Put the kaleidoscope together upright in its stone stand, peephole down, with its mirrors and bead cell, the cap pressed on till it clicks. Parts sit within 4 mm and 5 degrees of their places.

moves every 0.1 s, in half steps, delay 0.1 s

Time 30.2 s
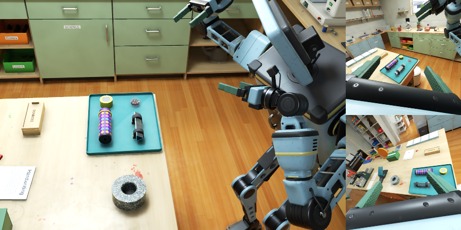C540 R518654569429544446454528584110e550691645 L555671496429521567569536562110e609717410

hold
R498504500498502498500 L502500494
R494512498496504496500 L502500484500498500500
R488526496494508490500 L506498468498494498500
R482540494490514486500 L510498448498490496500
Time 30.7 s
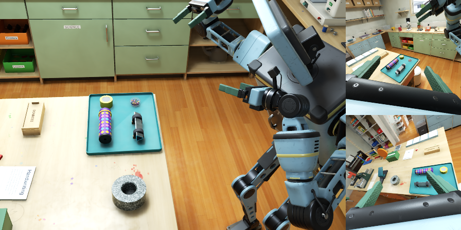C540 R517657568429546447458532585110e549693645 L556671493428522565568536563110e611716408

R476552492486518482500 L514496430496486496500
R474558490484520478500 L516496414496484494500
R472562490484520476500 L518496408496482494500
R472562490484520476494 L518496406496482494500
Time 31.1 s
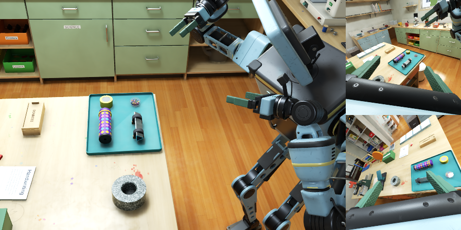C540 R511669566429551451476547585110e546701642 L560670475421526556562535570110e623715399

R468562492482522476500 L518496414496484494500
R466562492484522476489 L516498426496486496500
R464564490486520474500 L510500444496488496500
R460562488484520474491 L506498464
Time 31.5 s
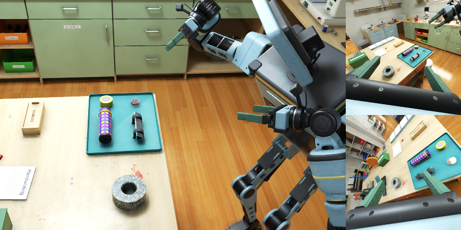C540 R504681565432557455496559581095e544708640 L563669460417530547556535575110e632714394

R458562488484520474500 L504498482500496498500
R458562488486520474493
R458560488486520474500
R456558488486520474500
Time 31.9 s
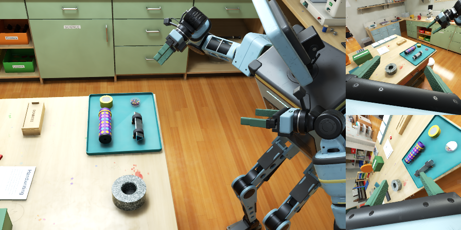C540 R494696561439567458524566571079e544712639 L564669457416531545554535577110e636713393

R454558488486520474500
R452558486486520474500e490498492
R448558484488518474500e482498484
R446556484488518472500e476508476
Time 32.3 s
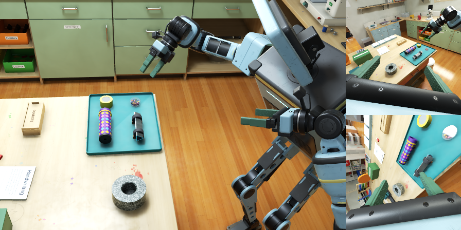C540 R485708559446574459545566560079e543712638 L564669457416531545554535577110e636713393

R446556484488520472500e472524466
R446556484488520474500e470536456
R444556484488518474500
R442556484490520472500
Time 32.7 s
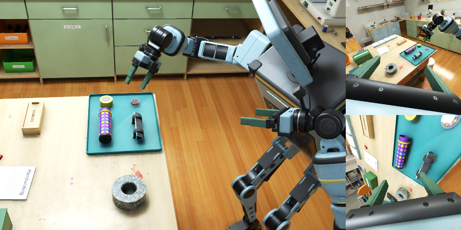C540 R472720555457580459566559546079e537716630 L564669457416531545554535577110e636713393

R440554482490520472500
R438552480492520474500
R436552482492520472500
R434550482492520472500
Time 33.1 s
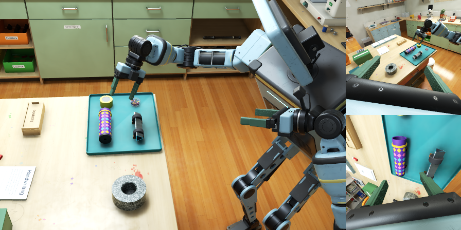C540 R457733551471586458585543530079e528723613 L564669457416531545554535577110e636713393

R438548484492520474500
R444544484492518478500
R456534488494514484500
R470520492498510490500
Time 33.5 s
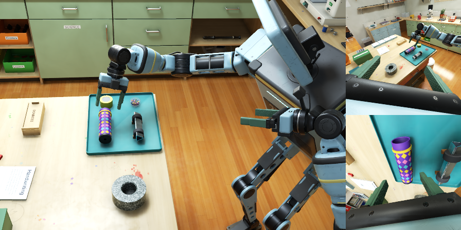C540 R445743547481588456595528516079e522722599 L564669457416532545554535577110e636713393

R484510496500506494500
R494502500
hold
hold
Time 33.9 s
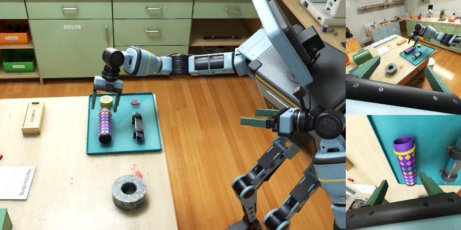C540 R443744547483589457596525514079e521721596 L564669457416531545554535577110e636713393

R500502500500500500496
R500514500
R500530498498500500495
R500552498
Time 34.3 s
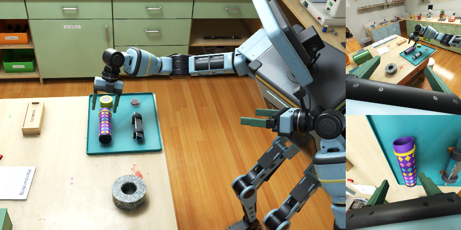C540 R443746547483589457596525514070e521721596 L564669457416531545554535577110e636713393

R500568498500502500493
R500568496
R500554496
R500536498
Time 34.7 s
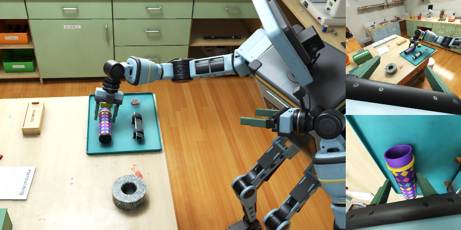C540 R443761546482588457596525513063e523728596 L564669457416531545554535577110e636713393

R500522498
hold
R500502500500500500497
R500500500500500502497
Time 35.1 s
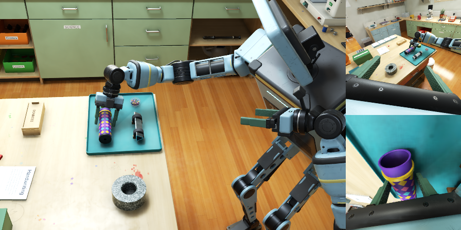C540 R443764546482588457596525513060e524729596 L564669457416531545554535577110e636713393

hold
R500500500500500500500
hold
hold
R500500500500500500496
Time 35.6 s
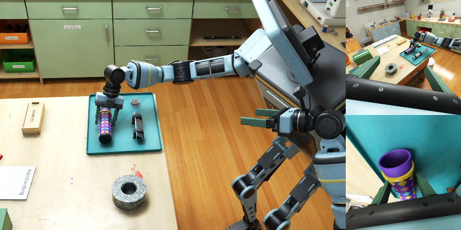C540 R443764546482588457596526513060e524729596 L564669457416531545554535577110e636713393

hold
R500500500500500500496
hold
R500500500500500500496
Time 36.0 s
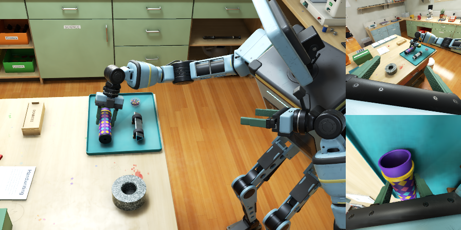C540 R443764546482588457596526513052e524729596 L564669457416531545554535577110e636713393

hold
R500500500500500500496
hold
R500498500
R500490500500500500506
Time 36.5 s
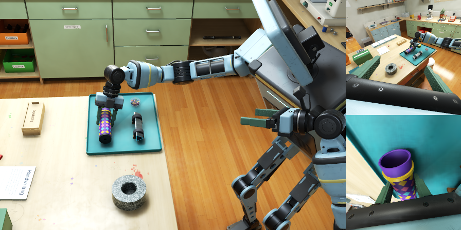C540 R443764546482588457596526513048e524729596 L564669457416531545554535577110e636713393

R500476500
R500456498500498502500
R500440496502496504500
R502440488506492508500
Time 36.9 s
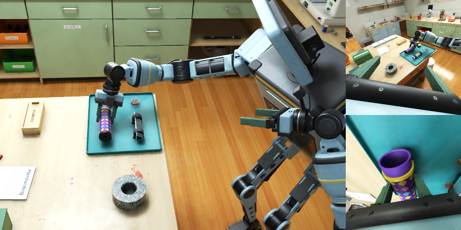C540 R443759545482588457596526513048e523727596 L564669457416531545554535577110e636713393

R506450480512488514500
R508462472514482520500
R510470468516478522500
R510474466516478524500
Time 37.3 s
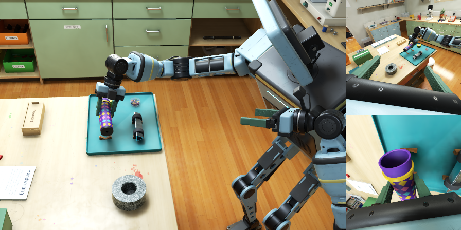C540 R444748541476589462591535524048e522724596 L564669457416531545554535577110e636713393

R510474466518478524500
R510474466518478524500
R510476464516478524500
R512478464516478524500
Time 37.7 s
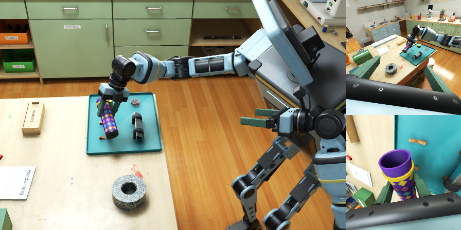C540 R447741533464588470576547546048e521723595 L564669457416531545554535577110e636713393

R514478466518478524500
R514480466518478524500
R514482466516478524500
R514480466516478524500
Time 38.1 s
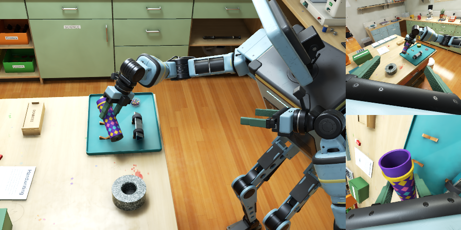C540 R450737525453584474557552564048e521723593 L564669457416531545554535577110e636713393

R516480468518478524500
R516482466518478524500
R516484466518478524500
R518486466518476526500
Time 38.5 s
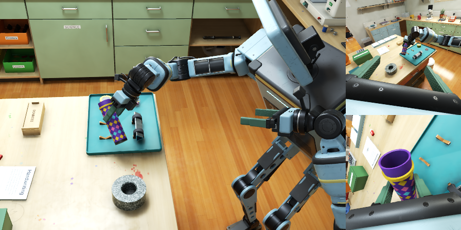C540 R453733519443579476538551577048e520722592 L564669457416531545554535577110e636713393

R520486466516476526500
R520488466516478524500
R520488466518478524500
R522488466518478524500
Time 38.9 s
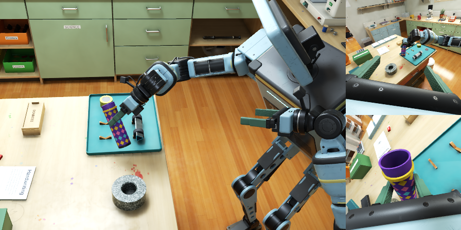C540 R458730511431569475512544589048e520722591 L564669457416531545554535577110e636713393

R522488466518478524500
R522490466518478524500
R524494466516478524500
R526496466516478524500
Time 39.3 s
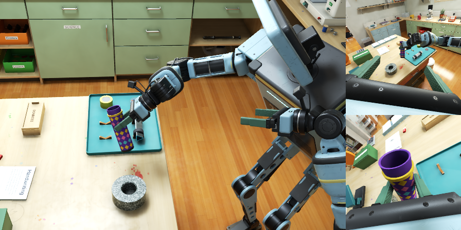C540 R462728504425560473492533594048e520722590 L564669457416531545554535577110e636713393

R526496466518478524500
R526496466518478524500
R526496468516478524500
R526496470516478522500
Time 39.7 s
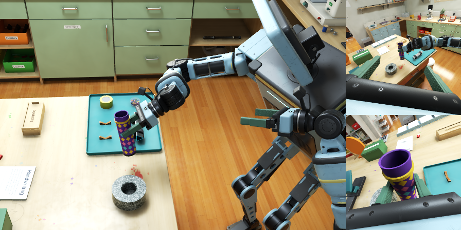C540 R468727496419548466469515594048e520722588 L564669457416531545554535577110e636713393

R522496472514482520500
R516498478510486516500
R510500488506492510500
R506500496
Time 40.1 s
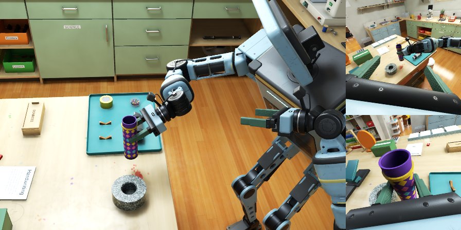C540 R472727491418541460458502591048e520722588 L564669457416531545554535577110e636713393

hold
hold
hold
R500500488
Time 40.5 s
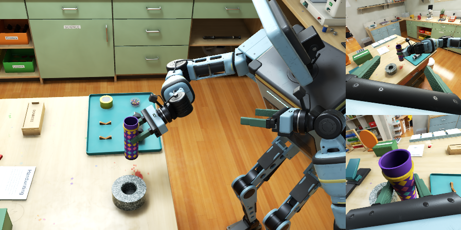C540 R473727491417540460456500590048e520722587 L564669457416531545554535577110e636713393

R500500470
R500500446502500500500
R502498428
R502498416
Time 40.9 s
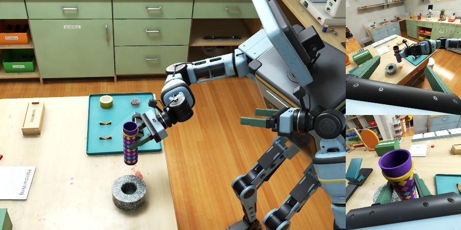C540 R473727482417540460456500590048e519723581 L564669457416531545554535577110e636713393

R502500412
R502502414
R502502422
R502510444
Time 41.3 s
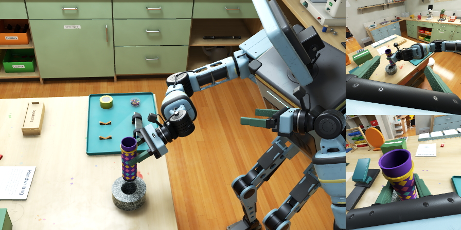C540 R473727463418540460457500590048e520722562 L564669457416531545554535577110e636713393

R502516468
R500524486
R500530496
R500536500
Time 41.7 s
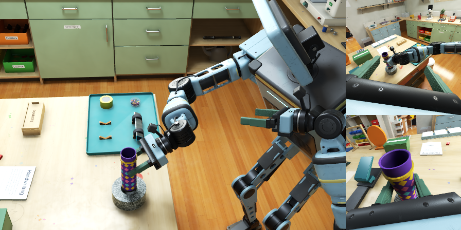C540 R474732457418540460457500590048e523724554 L564669457416531545554535577110e636713393

R500540502
R502542500
R502534500
R502524500
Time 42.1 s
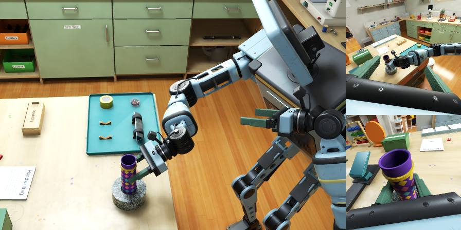C540 R474741457417540460457500590048e524728555 L564669457416531545554535577110e636713393

R500512500
hold
hold
hold
R502500500500500500534
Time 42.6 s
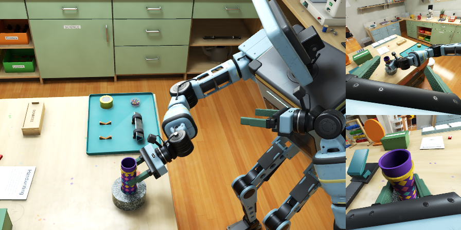C540 R474742457417540460457500590048e524728555 L564669457416531545554535577110e636713393

hold
hold
hold
hold
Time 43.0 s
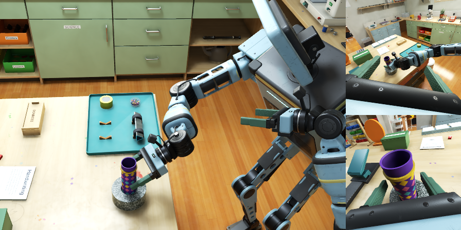C540 R474742457417540460457500590082e525729555 L564669457416531545554535577110e636713393

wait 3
R500488500
R502472502
R504448502
R504428504
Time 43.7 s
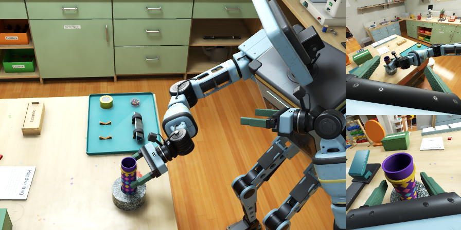C540 R474740457418540460456500590082e524727555 L564669457416531545554535577110e636713393

R504414506
R504414510498502498500
R500434520494508492500
R494458530492512486500
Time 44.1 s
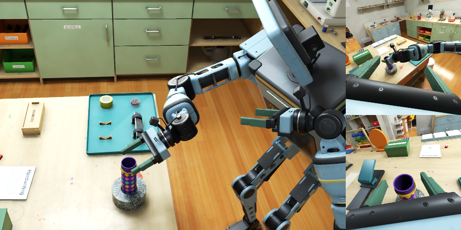C540 R475720459418541461457502590082e521719555 L564669457416531545554535577110e636713393

R488484542490518480500
R484502550488522478500
R484512552488522476500
R484514552488522476500e496502522
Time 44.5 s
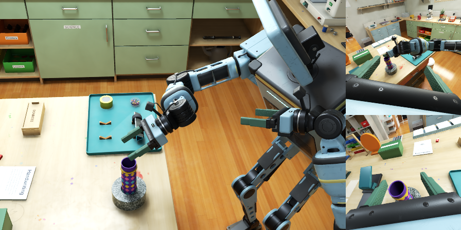C540 R473717467419549467469513594082e520718557 L564669457416531545554535577110e636713393

R484514552488524476500
R484512552486524476496
R488514554486522474500
R490516554486522474492
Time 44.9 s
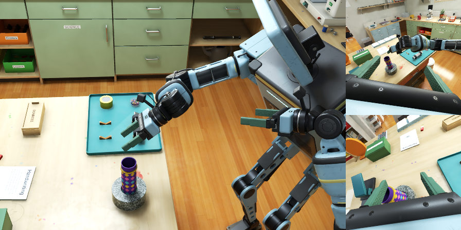C540 R470720478424560475489526596080e519719561 L564669457416531545554535577110e636713393

R492516556488524476500
R494516556488524476494
R494516556488522476500
R494516556486522476494
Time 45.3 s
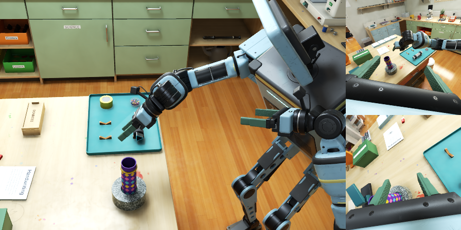C540 R468724492434573481514537592066e519722568 L564669457416531545554535577110e636713393

R496516556486522474500
R498516556488522474496
R498516556488522476500
R500518556488524476500
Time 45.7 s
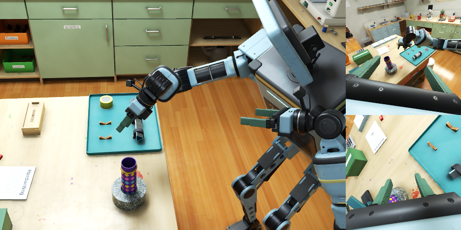C540 R467727503445582483533541585056e520724573 L564669457416531545554535577110e636713393

R504518558488524474500
R504520558486522474500e502504542
R504520558486522476500e500492558
R506518560488522476500e500484564
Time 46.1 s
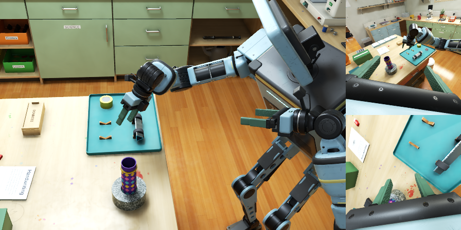C540 R467731515458589483555540573056e520726581 L564669457416531545554535577110e636713393

R508516560488522476500e504480566
R508518560486522476500e506478568
R508520560486522474500e510482564
R510520560488522474500e514494554
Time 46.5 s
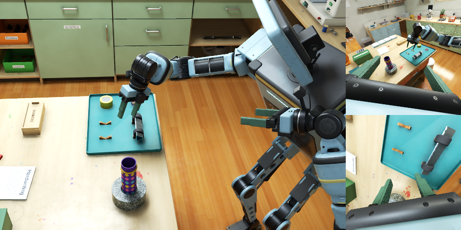C540 R469735530474594479575534557056e522721599 L564669457416531545554535577110e636713393

R510518560486522476500
R514522560486522476500
R516522562488524474500
R516520562488524474500
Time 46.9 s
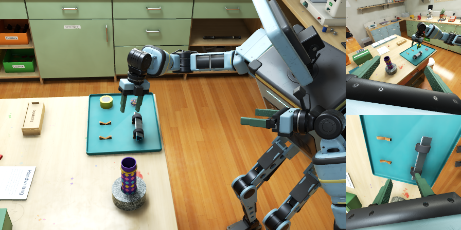C540 R471740543487595472589523540056e526722610 L564669457416531545554535577110e636713393

R516520564486522474500
R516520562486520476500
R514520556488520478500
R512518550490518480500
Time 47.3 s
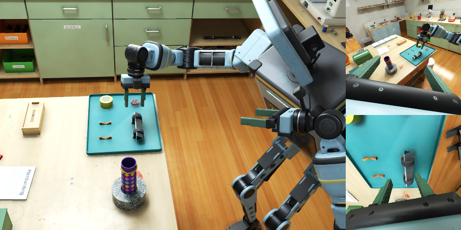C540 R474744555499594465596511524056e531723618 L564669457416531545554535577110e636713393

R508512536494514486500
R506506522496508492500
hold
R500500502500500498500
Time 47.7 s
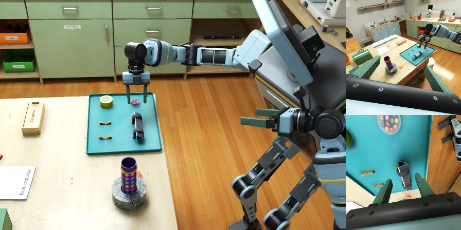C540 R476746564505591459599501514056e535722625 L564669457416531545554535577110e636713393

hold
hold
R502514498500500500497
R502528496500500500491
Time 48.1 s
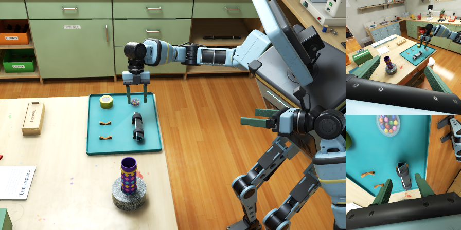C540 R476746564506591459599500514056e535722624 L564669457416531545554535577110e636713393

R502548494
R502562492500502502495
R502562492
R500550494500500502497
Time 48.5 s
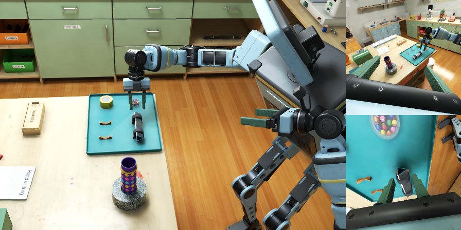C540 R477758562505591459599501513042e537727625 L564669457416531545554535577110e636713393

R500534496
R500520498
R500508500
hold
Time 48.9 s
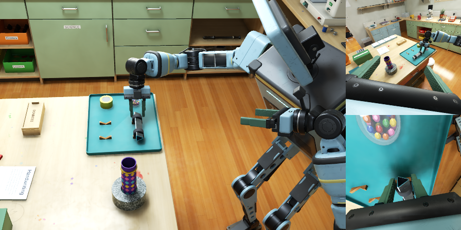C540 R477764561504591459599501513039e538729624 L564669457416531545554535577110e636713393

R500500500
hold
R500500500500500500493
hold
R500500500500500500493
